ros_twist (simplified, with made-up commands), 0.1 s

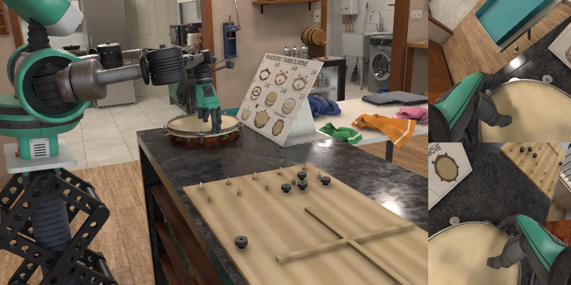R 532 -119 75, 7 39 -92, -15 -91 -39, 76, tips 15 2 125, 24 92 126, 6 92 125, -10 40 67, -22 39 60. L 564 80 77, -6 -40 -92, -15 -91 40, 75, tips 15 -2 124, 23 -92 125, 6 -92 125, -10 -40 66, -22 -39 60. Base. Camera -96 -1372 444, 43 85 -30, 88 -47 -6

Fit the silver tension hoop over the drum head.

right_twist: {linear: {x: 0.000, y: 0.000, z: 0.000}, angular: {x: 0.00, y: 0.00, z: 0.00}}
right_gripper: {position: 0.060}
right_thumb: {thumb_x: 0.000, thumb_y: 0.000, thumb_z: 0.000}
right_index: {index_x: 0.000, index_y: 0.000, index_z: 0.000}
right_middle: {middle_x: 0.000, middle_y: 0.000, middle_z: 0.000}
right_ring: {ring_x: 0.000, ring_y: 0.000, ring_z: 0.000}
right_little: {little_x: 0.000, little_y: 0.000, little_z: 0.000}
left_twist: {linear: {x: -0.002, y: -0.003, z: -0.003}, angular: {x: 0.00, y: 0.00, z: 0.00}}
left_gripper: {position: 0.060}
left_thumb: {thumb_x: 0.000, thumb_y: 0.000, thumb_z: 0.000}
left_index: {index_x: 0.000, index_y: 0.000, index_z: 0.000}
left_middle: {middle_x: 0.000, middle_y: 0.000, middle_z: 0.000}
left_ring: {ring_x: 0.000, ring_y: 0.000, ring_z: 0.000}
left_little: {little_x: 0.000, little_y: 0.000, little_z: 0.000}
cmd_vel: {linear: {x: 0.000, y: 0.000}, angular: {z: 0.00}}
